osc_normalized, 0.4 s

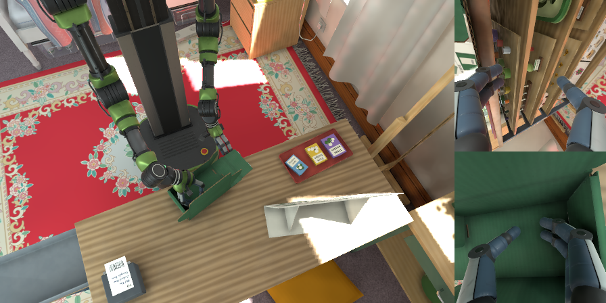R 614 -54 888, 44 21 -88, 23 -97 -11, 31, tips 0 -25 146, 12 23 147, -12 24 147. L 439 156 801, 84 12 -53, -52 -8 -85, 85, tips 0 52 146, 12 -51 147, -12 -50 146. Base. Camera 1025 -110 2198, -38 18 -91, 40 92 1

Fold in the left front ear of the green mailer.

[0.000, 0.000, 0.000, 0.000, 0.000, 0.000, 0.42, 0.000, 0.000, 0.000, 0.000, 0.000, 0.000, 0.000, 0.000, 0.000, 0.041, 0.009, -0.005, 0.000, 0.000, 0.000, -0.35, 0.000, 0.000, 0.000, 0.000, 0.000, 0.000, 0.000, 0.000, 0.000, 0.000, 0.000, 0.000]
